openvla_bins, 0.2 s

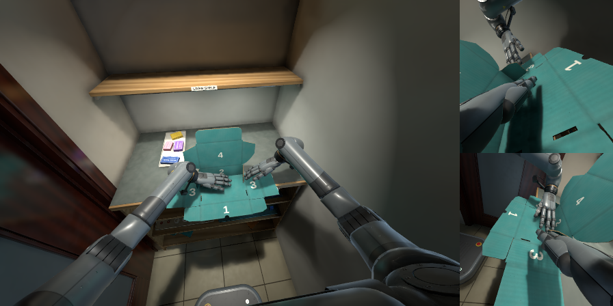R 181 140 764, 9 85 52, -98 -3 21, 28, tips 58 103 74, 33 142 96, 6 153 102, -22 144 97. L -94 196 795, 12 71 69, -95 28 -13, 29, tips 58 -103 74, 33 -143 96, 6 -154 101, -22 -144 97. Base. Camera 1525, 0 -72 -70

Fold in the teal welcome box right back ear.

106 135 117 110 128 128 75 128 128 128 128 128 129 128 128 128 128 128 128 128 128 128 128 128 128 37 128 128 128 128 128 128 128 128 128 128 128 128 128 128 128
